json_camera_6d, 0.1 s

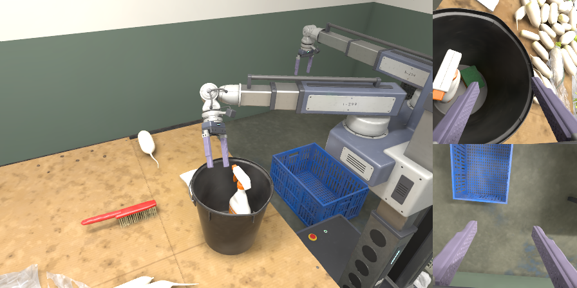R 521 -439 1755, 0 81 59, -91 24 -34, 80. L 7 65 947, 12 98 -13, -61 -3 -79, 76. Camera 1705, 0 -81 -59
{"right": {"position": [0.521, -0.439, 1.755], "rotation": [0.419, 0.535, -0.734, -0.908, 0.245, -0.340], "gripper": 0.080}, "left": {"position": [0.007, 0.065, 0.947], "rotation": [0.784, -0.178, -0.595, -0.609, -0.031, -0.793], "gripper": 0.076}}

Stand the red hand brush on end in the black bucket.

{"right": {"position": [0.521, -0.439, 1.755], "rotation": [0.419, 0.535, -0.733, -0.908, 0.244, -0.340], "gripper": 0.080}, "left": {"position": [-0.021, 0.064, 0.947], "rotation": [0.876, -0.110, -0.469, -0.480, -0.104, -0.871], "gripper": 0.076}}
